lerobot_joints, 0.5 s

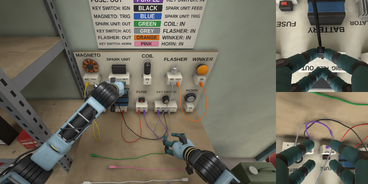R joints -13 39 -24 130 6 -50 -63, 449 -149 938, 74 27 -62, -34 94 0, 23, tips 19 -19 131, 19 20 132, -19 20 131, -19 -19 131. L joints 39 18 -40 103 1 -76 -48, 637 98 1102, 85 -2 -52, 3 100 1, 4, tips 19 9 129, 19 -12 130, -19 -5 131, -19 4 132. Torso joints 792. Base. Head 0 41. Camera 137 -1 1500, 75 0 -66, 0 -100 0
{"right_j1.pos": -13.2, "right_j2.pos": 38.6, "right_j3.pos": -24.4, "right_j4.pos": 129.9, "right_j5.pos": 6.1, "right_j6.pos": -49.8, "right_j7.pos": -62.6, "right_grip.pos": 20, "right_thumb_x.pos": 18.8, "right_thumb_y.pos": -19.3, "right_thumb_z.pos": 131.4, "right_index_x.pos": 18.6, "right_index_y.pos": 19.6, "right_index_z.pos": 131.6, "right_middle_x.pos": -18.6, "right_middle_y.pos": 19.7, "right_middle_z.pos": 131.2, "right_ring_x.pos": -18.6, "right_ring_y.pos": -19.4, "right_ring_z.pos": 131.4, "left_j1.pos": 39.2, "left_j2.pos": 17.9, "left_j3.pos": -40.4, "left_j4.pos": 103.3, "left_j5.pos": 1.3, "left_j6.pos": -76.0, "left_j7.pos": -48.3, "left_grip.pos": 4, "left_thumb_x.pos": 18.7, "left_thumb_y.pos": 8.7, "left_thumb_z.pos": 129.2, "left_index_x.pos": 18.6, "left_index_y.pos": -12.0, "left_index_z.pos": 129.6, "left_middle_x.pos": -18.6, "left_middle_y.pos": -4.6, "left_middle_z.pos": 131.2, "left_ring_x.pos": -18.6, "left_ring_y.pos": 4.0, "left_ring_z.pos": 131.9, "t1.pos": 791.8, "forward.pos": 0.0, "left.pos": 0.0, "turn_left.pos": 0.0, "pan.pos": 0.1, "tilt.pos": 40.9}

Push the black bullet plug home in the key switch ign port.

{"right_j1.pos": -13.2, "right_j2.pos": 38.6, "right_j3.pos": -24.4, "right_j4.pos": 129.9, "right_j5.pos": 6.1, "right_j6.pos": -49.8, "right_j7.pos": -62.6, "right_grip.pos": 21, "right_thumb_x.pos": 18.9, "right_thumb_y.pos": -19.2, "right_thumb_z.pos": 131.5, "right_index_x.pos": 18.6, "right_index_y.pos": 19.5, "right_index_z.pos": 131.7, "right_middle_x.pos": -18.6, "right_middle_y.pos": 19.5, "right_middle_z.pos": 131.9, "right_ring_x.pos": -18.6, "right_ring_y.pos": -19.5, "right_ring_z.pos": 131.3, "left_j1.pos": 41.3, "left_j2.pos": 16.9, "left_j3.pos": -40.2, "left_j4.pos": 98.5, "left_j5.pos": 2.0, "left_j6.pos": -72.7, "left_j7.pos": -49.3, "left_grip.pos": 0, "left_thumb_x.pos": 18.7, "left_thumb_y.pos": -20.5, "left_thumb_z.pos": 110.2, "left_index_x.pos": 18.6, "left_index_y.pos": 33.8, "left_index_z.pos": 82.8, "left_middle_x.pos": -18.6, "left_middle_y.pos": 41.2, "left_middle_z.pos": 81.3, "left_ring_x.pos": -18.6, "left_ring_y.pos": -42.8, "left_ring_z.pos": 78.8, "t1.pos": 791.8, "forward.pos": 0.0, "left.pos": 0.0, "turn_left.pos": 0.0, "pan.pos": 0.1, "tilt.pos": 40.8}
